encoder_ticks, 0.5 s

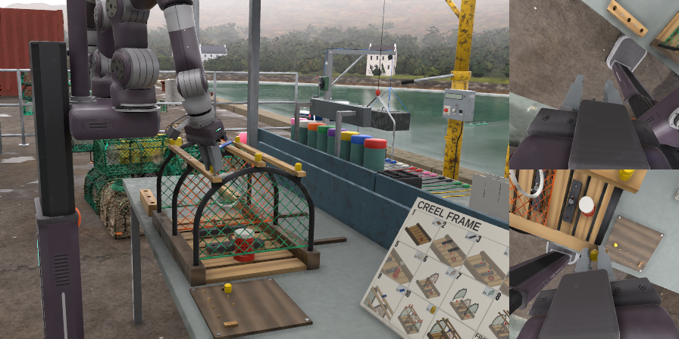R joints 68 -9 64 109 49 27 -140, 215 -370 319, 30 16 -94, 45 -89 0, 17. L joints 95 -13 35 110 0 48 -80, 35 470 469, 0 1 -100, 25 -97 0, 40. Torso joints 894. Base. Camera -241 -1592 591, 41 88 -21, 91 -42 2
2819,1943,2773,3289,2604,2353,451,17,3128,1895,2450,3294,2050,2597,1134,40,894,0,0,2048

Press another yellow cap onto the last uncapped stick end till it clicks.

2825,1945,2778,3284,2605,2353,445,0,3128,1894,2449,3295,2050,2598,1134,40,894,0,0,2048
